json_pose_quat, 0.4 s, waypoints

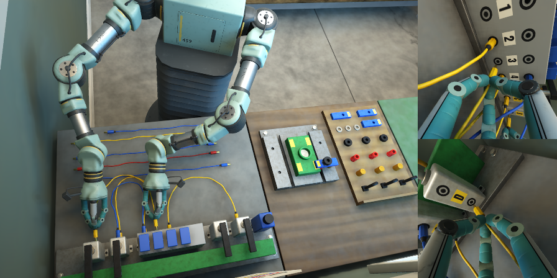R 786 -223 43, 83 18 -53, -47 -27 -84, 1, tips 0 -11 145, 7 1 149, -8 1 149. L 723 -32 41, 92 15 -37, 30 35 89, 2, tips 0 12 144, 8 0 147, -8 -1 148. Base. Camera 926 43 1134, -44 6 -90, -15 98 13
{"right": {"position": [0.786, -0.223, 0.043], "rotation": [0.352, -0.724, 0.490, -0.335], "gripper": 0.001, "thumb": [0.000, -0.011, 0.145], "index": [0.007, 0.001, 0.149], "middle": [-0.008, 0.001, 0.149]}, "left": {"position": [0.723, -0.032, 0.041], "rotation": [0.424, 0.437, 0.703, 0.368], "gripper": 0.002, "thumb": [0.000, 0.012, 0.144], "index": [0.008, 0.000, 0.147], "middle": [-0.008, -0.001, 0.148]}, "base": [0.000, 0.000, 0.000]}

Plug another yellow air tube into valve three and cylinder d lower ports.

{"right": {"gripper": 0.000, "thumb": [0.000, -0.007, 0.144], "index": [-0.008, -0.004, 0.141], "middle": [0.007, -0.004, 0.141]}, "left": {"position": [0.723, -0.031, 0.041], "rotation": [0.422, 0.436, 0.705, 0.367], "thumb": [0.000, 0.009, 0.142], "index": [-0.008, 0.005, 0.139], "middle": [0.008, 0.005, 0.138]}, "base": [0.000, -0.001, 0.000]}
